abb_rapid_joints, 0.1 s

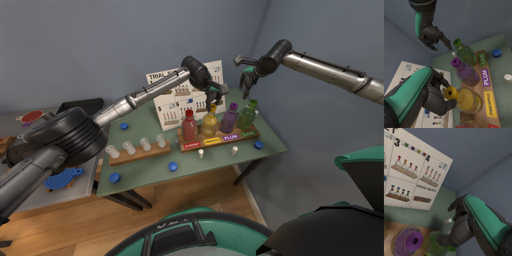R joints 71 74 -69 105 56 -67 52, 534 -376 223, 0 0 -100, 96 -29 0, 43, tips 15 7 124, 15 86 125, 6 44 74, -10 40 66, -21 39 60. L joints 75 -4 -74 69 61 -61 8, 492 -217 198, 1 -1 -100, -48 87 -1, 16, tips 16 -24 124, 16 -65 126, 7 -45 63, -10 -43 56, -22 -42 51. Torso joints 311. Base. Head -14 48. Camera 102 -20 571, 61 -17 -78, -24 -97 1
T_ROB_R: MoveAbsJ [71.3,74.1,-68.6,104.6,55.9,-66.9,51.5], vmax, fine, tool0;
T_ROB_R: g_MoveTo 42.9;
T_ROB_R: Set_thumb [15.2,6.9,124.1];
T_ROB_R: Set_index [15.2,86.1,125.1];
T_ROB_R: Set_middle [6.0,43.5,74.3];
T_ROB_R: Set_ring [-10.1,40.1,65.9];
T_ROB_R: Set_little [-21.1,39.3,59.6];
T_ROB_L: MoveAbsJ [74.6,-3.6,-73.9,68.6,61.0,-61.1,7.6], vmax, fine, tool0;
T_ROB_L: g_MoveTo 16.0;
T_ROB_L: Set_thumb [16.3,-24.0,124.2];
T_ROB_L: Set_index [15.9,-65.0,125.5];
T_ROB_L: Set_middle [6.9,-45.0,63.1];
T_ROB_L: Set_ring [-10.5,-43.1,56.1];
T_ROB_L: Set_little [-22.0,-42.0,50.9];
Set_torso [310.7];
Set_base [0.0,0.0,0.0];
Set_head [-14.2,47.6];

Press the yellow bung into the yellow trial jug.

T_ROB_R: MoveAbsJ [71.3,74.0,-68.6,104.5,55.9,-66.9,51.5], vmax, fine, tool0;
T_ROB_R: g_MoveTo 43.2;
T_ROB_R: Set_thumb [15.2,6.8,124.1];
T_ROB_R: Set_index [15.4,86.0,125.1];
T_ROB_R: Set_middle [6.5,43.5,74.3];
T_ROB_R: Set_ring [-10.2,40.1,65.7];
T_ROB_R: Set_little [-21.5,39.3,58.9];
T_ROB_L: MoveAbsJ [74.3,-3.3,-75.0,68.3,61.2,-59.9,7.5], vmax, fine, tool0;
T_ROB_L: g_MoveTo 1.1;
T_ROB_L: Set_thumb [18.2,-54.5,113.4];
T_ROB_L: Set_index [20.4,-34.0,111.8];
T_ROB_L: Set_middle [6.8,-44.6,63.3];
T_ROB_L: Set_ring [-10.7,-43.4,56.0];
T_ROB_L: Set_little [-21.5,-41.8,51.1];
Set_base [0.0,0.1,0.0];
Set_head [-14.1,47.6];
